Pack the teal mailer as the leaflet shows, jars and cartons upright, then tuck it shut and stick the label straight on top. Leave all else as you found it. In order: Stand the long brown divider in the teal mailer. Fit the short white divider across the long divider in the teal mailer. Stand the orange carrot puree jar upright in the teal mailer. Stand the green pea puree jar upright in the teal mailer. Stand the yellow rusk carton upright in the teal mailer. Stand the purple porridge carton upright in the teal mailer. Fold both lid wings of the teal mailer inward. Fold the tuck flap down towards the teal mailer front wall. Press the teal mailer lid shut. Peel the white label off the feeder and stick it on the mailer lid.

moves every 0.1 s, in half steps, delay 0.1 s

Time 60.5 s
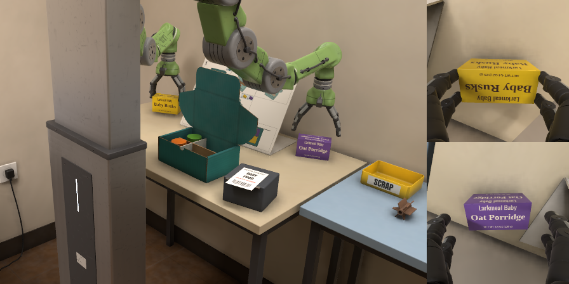C522 R598634618503599510403500524126t518427647i518573647m482573646r482427647e542575556 L462639712500600500402500521106t518562647i518440647m482440647r482562647e445580637

R500534497t500504499i500497499m500496499r500503499 L486422451498506499500
R498528496t500503500i500496500m500496500r500504500 L486424433500508500500
R500518497t500503500i500496500m500496500r500504500 L492434423500508500500
Rt500503500i500495500m500495500r500504500 L513450413497510500500
R500502497t500503500r500504500 L534466409497510500500
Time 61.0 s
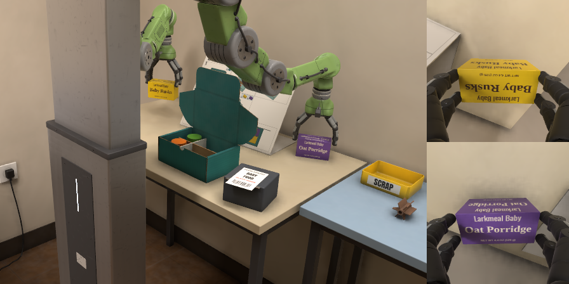C522 R598642617502599510403500524116t518434647i518566647m482565647r482434647e542576556 L459620699500600501404500527106t518562647i518440647m482440647r482562647e442583627

Rt500503500i500496500m500499500r500504500 L548478409497510500500
Rt500503500i500501500m500501500r500499500e502500501 L557486411497512500500e505470432
R500498497t500500501i500498500m500498500r500502500 L563494417497512500500
R500494497t500503501i500492501m500491501r500508501 L564498423498512499500
R504482495500504500500t500507502i500485502m500485502r500514502 L554502435498510499500
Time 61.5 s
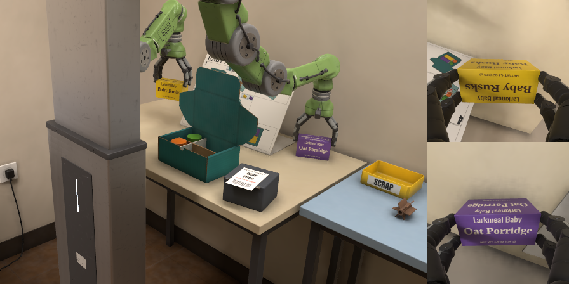C522 R598643617503599510403500524110t518437647i518563647m482563646r482436647e542576556 L472615676500600501407500537106t518562647i518440647m482440647r482562647e443579609

R511464491500508500500t500510501i500484502m500484502r500516502 L541500451498508499500
R525444479500516500500 L523500472
R535428461500526500500t500509501
R538422441500536500500r500515502 L498498496
R534426426500542500500
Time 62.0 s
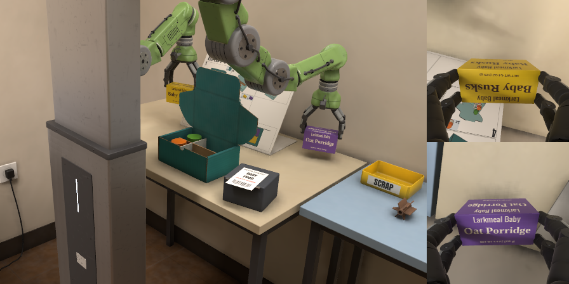C522 R604630611504599510408500538105t518439647i518560647m482560647r482439647e544575553 L481615665500600500409500542106t518562647i518440647m482440647r482562647e444580603

R535430421500544500500
R537436425500540500500
R539448442500528500500
R535464459499518502500
R521480478
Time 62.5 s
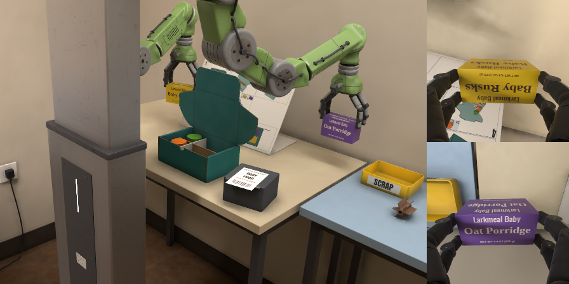C522 R613615594507599509424500565105t518439647i518560647m482560647r482439647e547573547 L481615665501600500409501542106t518562647i518440647m482440647r482562647e444580603

hold
R498496499
hold
hold
L498498499
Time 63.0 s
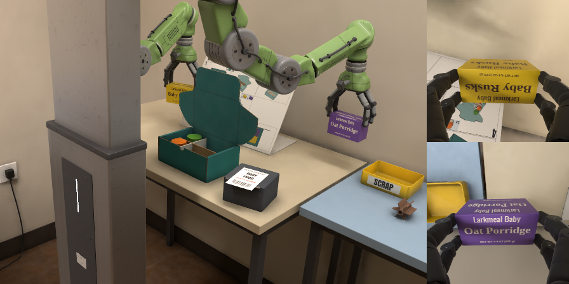C522 R616613592507599508427500568105t518439647i518560647m482560647r482439647e549572547 L481615665501600500409501542106t518562647i518440647m482440647r482562647e444580603

B497500500
B489502500
B477504500
B465506500
B454507500
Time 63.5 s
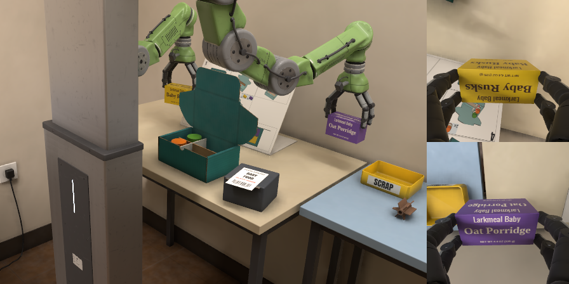C522 R612614588506600507427499568105t518439647i518560647m482560647r482439647e542572541 L477616662500600499409500542106t518562647i518440647m482440647r482562647e436580598

B445509500
B440510500
B437510500
B436510500
B439510500
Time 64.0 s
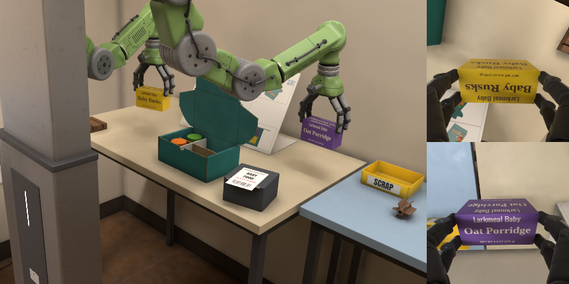C522 R586612568507599508427500568105t518439647i518560647m482560647r482439647e516572521 L451615642501600500409501542106t518562647i518440647m482440647r482562647e411580578

B443509500
B449508500
B458507500
B468505500
R503502502 B480503500
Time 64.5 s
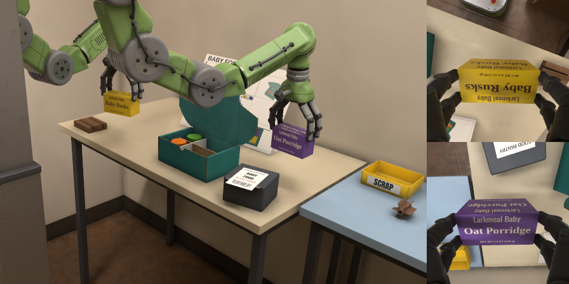C522 R564612551507599508427500568105t518439647i518560647m482560647r482439647e496572505 L428615624501600500409501542106t518562647i518440647m482440647r482562647e391580562

B492501500
hold
hold
hold
hold
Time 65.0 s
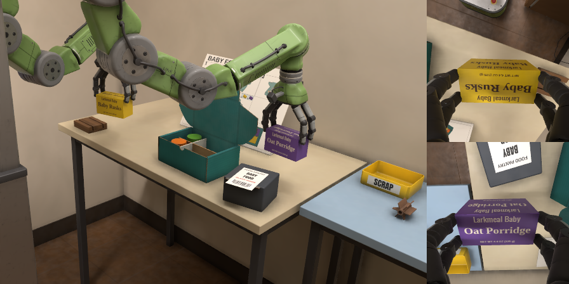C522 R562613550507599508427500568105t518439647i518560647m482560647r482439647e495572504 L427616623500600500409500542106t518562647i518440647m482440647r482562647e389580561

hold
hold
hold
hold
hold
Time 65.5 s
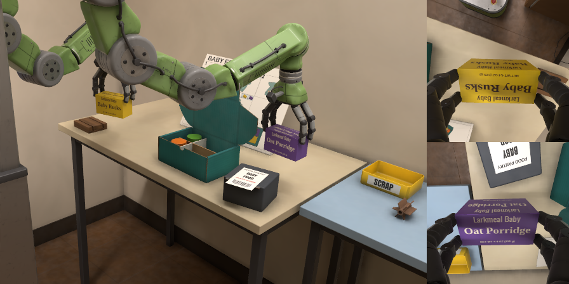C522 R561613549507599508427500568105t518439647i518560647m482560647r482439647e495572504 L426615622501600500409501542106t518562647i518440647m482440647r482562647e389580561

L515516496500502500500
L531534491e512518504
L554538487500504500500e520516507
L571532484500506500500e529508511
L584506479501510498500
